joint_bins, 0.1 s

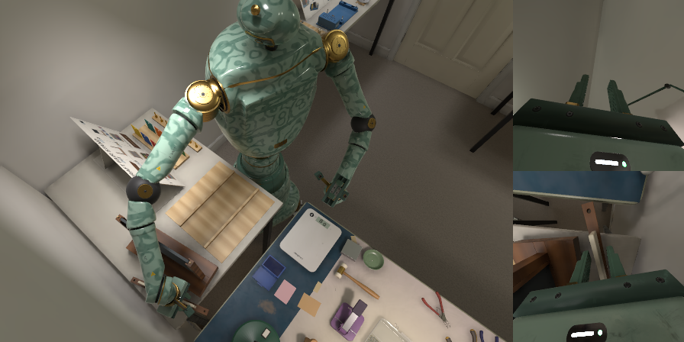R joints 73 63 -107 52 -79 58 -75, 450 -579 38, 12 10 -99, 62 -79 0, 30. L joints 47 17 -86 70 13 106 62, 444 9 297, 19 -41 89, 36 -82 -45, 36. Torso joints 379. Base. Camera 686 -426 1156, -43 25 -87, 51 86 0

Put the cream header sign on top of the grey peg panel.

127 128 128 127 129 128 127 69 128 128 128 128 128 128 128 83 128 128 128 128
